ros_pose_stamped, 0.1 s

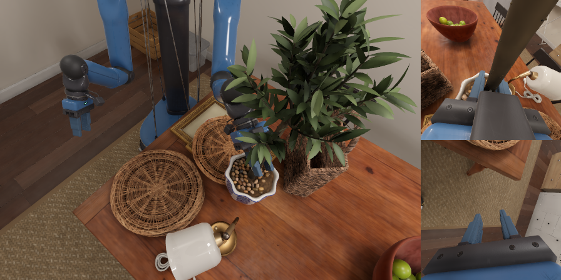R 489 -350 134, 48 -15 -87, 82 -27 50, 40. L 765 222 293, 81 30 -50, 35 -94 0, 28. Camera 986 5 812, -52 14 -84, 12 99 9
right_pose: {position: {x: 0.4895, y: -0.3499, z: 0.1338}, orientation: {x: 0.782, y: 0.567, z: 0.154, w: 0.209}}
right_gripper: {position: 0.0397}
left_pose: {position: {x: 0.7653, y: 0.2224, z: 0.2926}, orientation: {x: -0.853, y: -0.155, z: -0.490, w: 0.090}}
left_gripper: {position: 0.0277}

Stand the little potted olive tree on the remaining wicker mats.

right_pose: {position: {x: 0.4878, y: -0.3503, z: 0.1345}, orientation: {x: 0.781, y: 0.567, z: 0.155, w: 0.209}}
left_pose: {position: {x: 0.7474, y: 0.1820, z: 0.2974}, orientation: {x: -0.855, y: -0.132, z: -0.495, w: 0.078}}
left_gripper: {position: 0.0001}
